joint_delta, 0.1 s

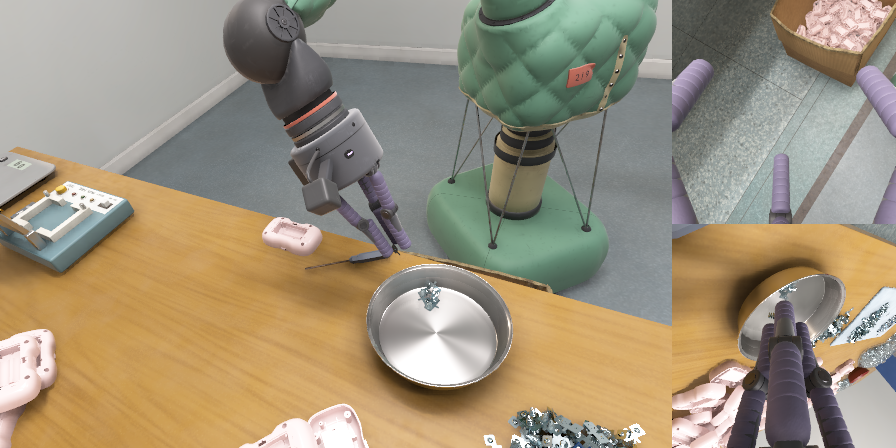R joints 49 51 0 45 19 69 113, 566 -648 837, 41 31 -86, -21 95 25, 12. L joints 6 37 16 82 42 53 68, 599 49 855, 6 -79 -62, -98 -17 13, 102. Torso joints 110. Camera 868 -761 1171, -72 12 -68, 29 95 -14

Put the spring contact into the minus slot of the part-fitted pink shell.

R491453512546373462572499
